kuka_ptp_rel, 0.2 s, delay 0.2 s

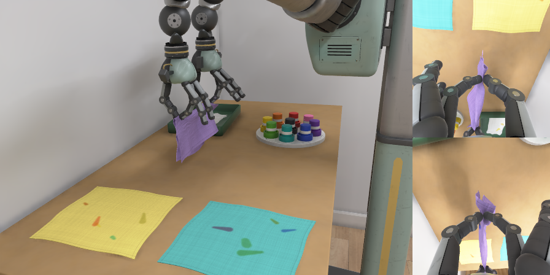R joints 113 -11 -106 91 -69 22 9, 419 138 189, 0 -1 -100, -100 -7 0, 0, tips 0 -6 144, 23 102 129, 0 11 146, -23 102 129. L joints 127 64 -124 129 -80 11 -25, 407 327 190, 0 0 -100, 100 7 0, 0, tips 0 12 144, 23 -77 145, 0 -5 143, -23 -78 145. Torso joints 758. Base. Camera -67 1122 443, 42 -84 -33, -90 -44 -4

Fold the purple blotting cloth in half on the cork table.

L: PTP_REL {A1 0.04, A2 -0.01, A3 0.06, A4 0.02, A5 -0.06, A6 0.07, A7 0.03}
